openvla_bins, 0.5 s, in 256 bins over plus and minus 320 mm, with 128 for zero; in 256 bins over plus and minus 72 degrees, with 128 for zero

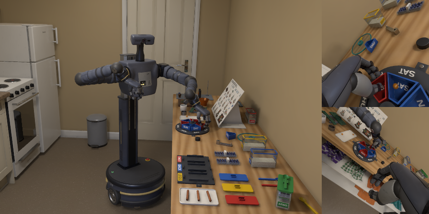R -157 -60 1914, 3 95 32, 100 -3 1, 15, tips 15 32 124, 23 62 126, 7 62 125, -10 40 66, -22 39 59. L 282 121 2017, 2 96 27, -86 -12 50, 15, tips 15 -32 125, 24 -62 125, 7 -62 126, -10 -40 66, -21 -39 59. Base. Camera 744, 3 -96 -29

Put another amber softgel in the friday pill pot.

128 128 128 128 128 128 41 128 128 128 128 128 128 128 128 128 128 128 128 128 128 128 129 100 150 129 106 122 51 128 129 128 128 127 128 128 127 128 128 128 128 128 128 128 128 128 128
